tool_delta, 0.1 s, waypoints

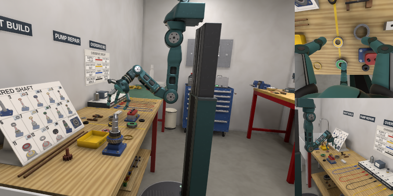R -182 253 1061, -29 96 -1, 68 22 70, 99, tips 0 -58 153, 50 29 153, -50 29 153. Base. Camera 381, 1 19 98, 100 -4 0

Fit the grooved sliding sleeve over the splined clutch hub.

R521520513501500497501t500500500i500500500m501500500 B500500500
